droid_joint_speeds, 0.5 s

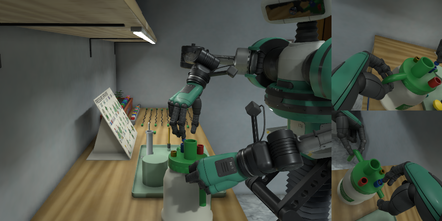R joints 99 30 -91 118 64 -67 57, 417 58 246, 0 0 -100, 79 61 0, 40, tips 15 19 124, 24 74 126, 6 74 125, -10 41 66, -22 39 60. L joints 18 96 -41 125 137 -10 7, 417 212 180, 1 -81 -59, -100 -7 7, 11, tips 14 -35 124, 23 -61 125, 7 -61 125, -11 -43 56, -22 -42 51. Torso joints 282. Base. Camera 622 859 474, -17 -96 -20, -98 17 1

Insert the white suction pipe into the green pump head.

[-0.01, -0.01, -0.01, 0.00, -0.01, 0.00, 0.00, 0.57, 0.000, 0.000, 0.000, 0.000, 0.000, -0.002, 0.000, 0.000, 0.000, 0.000, 0.000, 0.000, 0.000, 0.000, 0.000, 0.00, 0.00, 0.00, 0.00, 0.00, 0.00, 0.00, 1.00, 0.000, 0.000, 0.000, 0.000, 0.000, 0.000, 0.000, 0.000, 0.000, 0.000, 0.000, 0.000, 0.000, 0.000, 0.000, 0.000, 0.000, 0.000, 0.000]
